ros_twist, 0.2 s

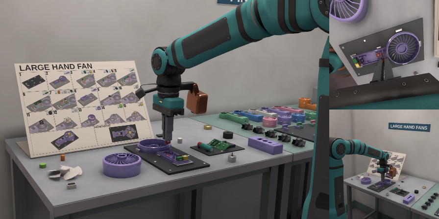R 539 246 66, 0 -1 -100, 94 34 0, 5. Camera -557 429 373, 97 -15 -20, -15 -99 2

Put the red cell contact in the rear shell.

twist: {linear: {x: -0.013, y: 0.013, z: -0.053}, angular: {x: -0.03, y: -0.02, z: 0.09}}
gripper: {position: 0.000}
